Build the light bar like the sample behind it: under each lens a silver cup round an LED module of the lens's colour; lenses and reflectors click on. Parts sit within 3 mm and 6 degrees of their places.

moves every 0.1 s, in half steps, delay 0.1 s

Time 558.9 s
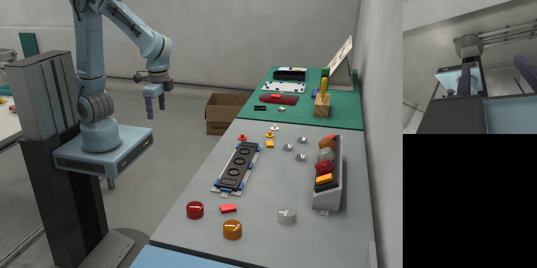C525 R465602523500600500465500406072e407514566

hold
B500502506
B500506520
B500512537
B500517551
B501520558
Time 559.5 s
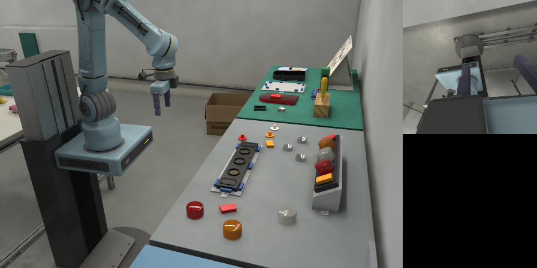C525 R470602533500600501472500404072e408514569

B502519559
B503516552
B503511537
B501506518
hold
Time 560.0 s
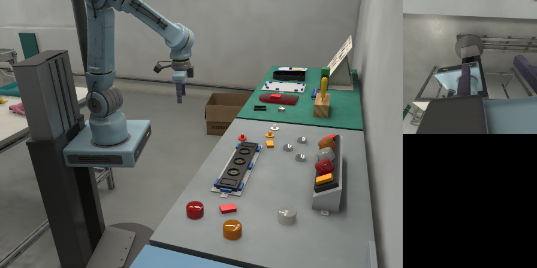C525 R481602558499600500490500400072e414514584

hold
hold
hold
hold
hold
R521514517500500498460
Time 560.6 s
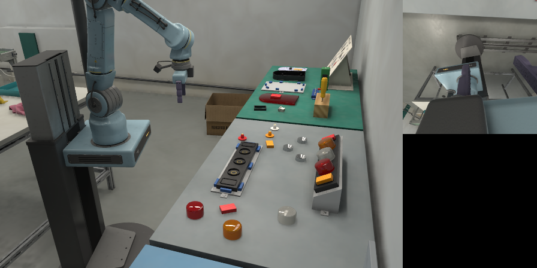C525 R481602558500600500490500400072e414514584

R544528537500498496460
R563538550500498496460
R572544559500498496462
R578548564498498494500
R578550564498498494500
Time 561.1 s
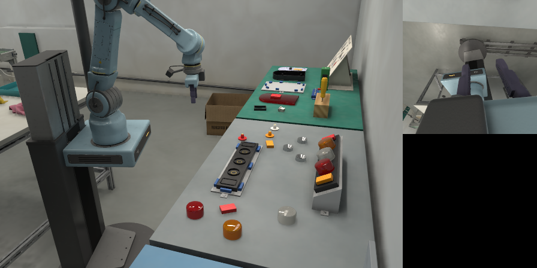C525 R493610568502600500492501400037e424516583

R576548563500498494500
R576548563500498494500
R576548563500498494500
R576548563500498494500
R576548561500500494500
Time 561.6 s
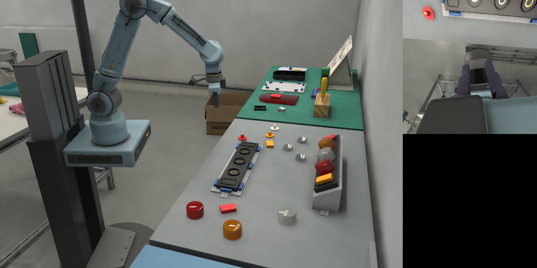C525 R515623586507600500494500400026e445524584

R576548561500500494500
R576548561500498494500
R578548564499498492500
R576548563498498494500
R576548563500498494500
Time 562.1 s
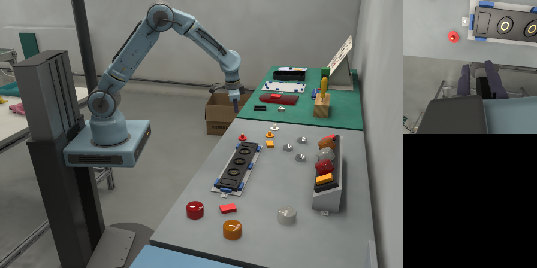C525 R536636603512599500495500400026e465537592

R578548560500498494500
R578546562500498494500
R576548561500498494500
R576548561499498492500
R578548562
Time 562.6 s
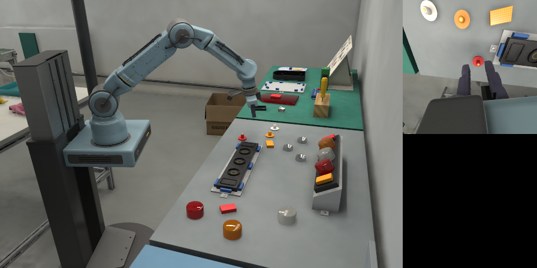C525 R557649620517599500497501400026e482556603

R576546561500498494500
R570544555500498494500
R565538551500500494500
R557534544500500494500
R548530535
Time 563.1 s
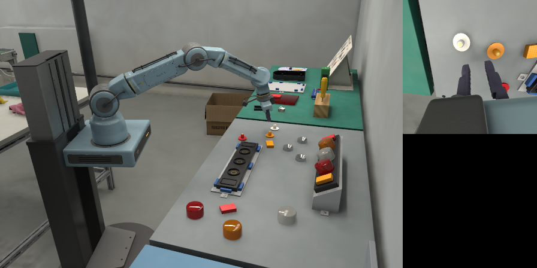C525 R576662636522598500498500400026e493582614

R532518524500498496500
R515508511
hold
hold
hold
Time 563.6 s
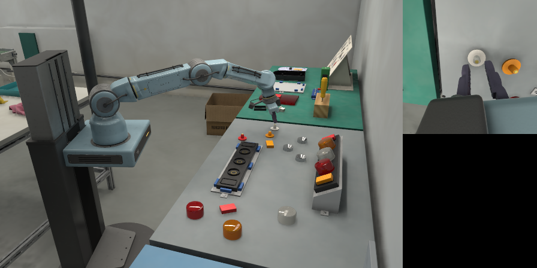C525 R584666642524597500499500400026e496597618

R500516496
R501532492
R500536494
R500528498
R500518500
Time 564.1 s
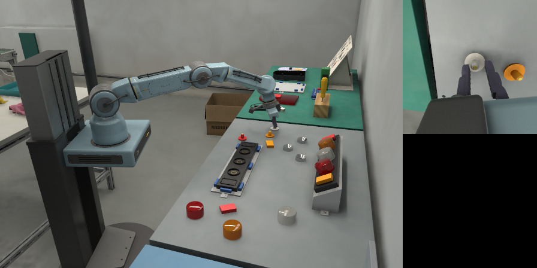C525 R584672641524597500499500400026e496600618

R500510500500500500486
R500502498
hold
hold
hold
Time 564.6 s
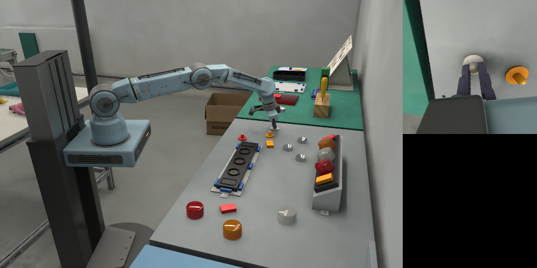C525 R584674641524597500499500400014e497601618

R500500500500500500496
hold
hold
R497474492500502500500
R489450479
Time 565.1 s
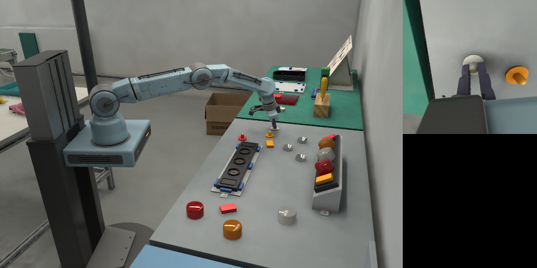C525 R584674641524597500499500400014e497601618

R477450458500504500500
R464466441500508502500
R455476427500510502500
R450486414500510500500
R448498410500510500500
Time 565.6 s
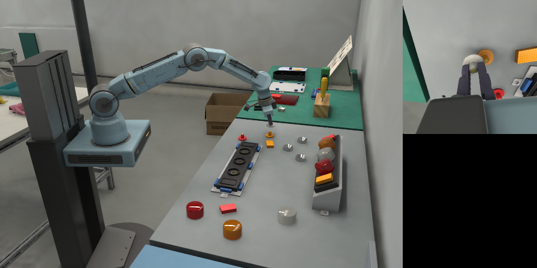C525 R575663626524597499493501400014e493579610

R446500410500510502500
R444500410500510502500
R446500410498510500500
R448500412500510500500
R446500410500512502500
